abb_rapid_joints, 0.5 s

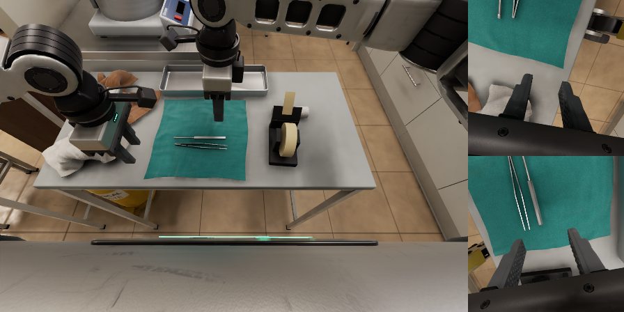R joints 84 11 -88 92 84 -89 -9, 411 34 920, 1 5 -100, 100 0 1, 55. L joints 83 65 -94 134 80 -84 -20, 311 220 892, 0 0 -100, -100 0 0, 35. Torso joints 399. Base. Head 0 62. Camera 104 0 1252, 47 0 -88, 0 -100 0
T_ROB_R: MoveAbsJ [84.1,10.8,-87.6,92.0,84.3,-88.5,-8.8], vmax, fine, tool0;
T_ROB_R: g_MoveTo 54.8;
T_ROB_L: MoveAbsJ [82.7,64.5,-94.4,134.1,79.9,-84.4,-19.6], vmax, fine, tool0;
T_ROB_L: g_MoveTo 34.8;
Set_torso [398.8];
Set_base [0.0,0.0,0.0];
Set_head [0.1,62.0];

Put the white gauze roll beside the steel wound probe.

T_ROB_R: MoveAbsJ [86.1,25.9,-82.9,98.4,89.1,-89.5,-17.5], vmax, fine, tool0;
T_ROB_L: MoveAbsJ [82.8,64.5,-94.3,134.1,80.0,-84.5,-19.6], vmax, fine, tool0;
Set_base [-0.1,0.0,0.0];
Set_head [0.3,61.9];
